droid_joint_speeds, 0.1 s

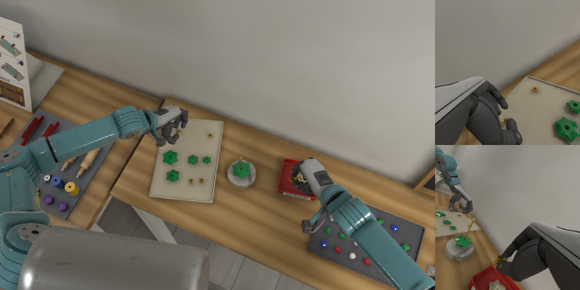R joints 67 51 -87 107 53 -21 35, 490 -93 1021, 11 41 -91, 75 56 34, 0, tips 16 37 124, 17 54 125, 6 45 63. L joints 42 54 -58 95 46 -42 47, 518 270 930, 1 -26 -97, -100 1 -1, 12, tips 17 -27 106, 18 -65 107, 6 -43 74. Torso joints 415. Base. Camera 68 -161 2038, 37 25 -89, 45 -89 -7

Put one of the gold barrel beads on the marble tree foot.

[0.00, 0.00, 0.00, 0.00, 0.00, 0.00, 0.00, 0.99, -0.016, 0.003, 0.009, 0.000, 0.000, 0.000, 0.000, 0.000, 0.000, 0.04, 0.09, -0.01, -0.22, 0.35, 0.17, -0.36, 0.89, 0.000, 0.000, 0.000, 0.000, 0.000, 0.000, 0.000, 0.000, 0.000, 0.000, 0.000, 0.000, 0.00]
